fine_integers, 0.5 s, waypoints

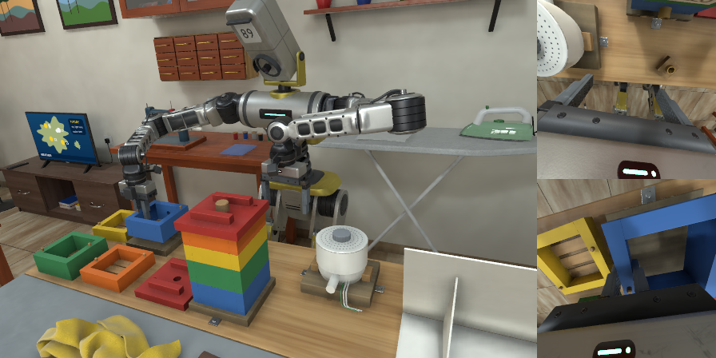R 416 -347 81, 1 -1 -100, -11 99 -1, 20. L 330 140 172, 0 0 -100, -5 -100 0, 110. Base. Camera 1100 568 607, -79 -49 -38, -50 86 -7
41607,-34706,8123,-1686,31310,-119,1975,33015,14017,17163,-31392,725,-16,11000,0,0,0

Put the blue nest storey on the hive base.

41495,-34704,6297,-1683,31292,67,1,33003,14025,17166,-31395,726,-18,11000,-4,-9,-1
